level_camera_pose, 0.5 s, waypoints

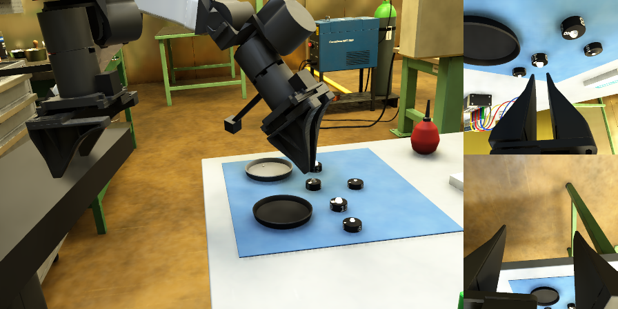R -242 198 538, 5 100 -1, 13 0 99, 75. L 95 252 585, 51 77 -38, 64 -5 77, 13. Camera 312, -3 36 93, 100 7 0
R439549384505600499513500599075 L524563396551577462564495577013

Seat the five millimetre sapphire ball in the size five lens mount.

R440549384505600499513500599075 L510566427534593484542500591013
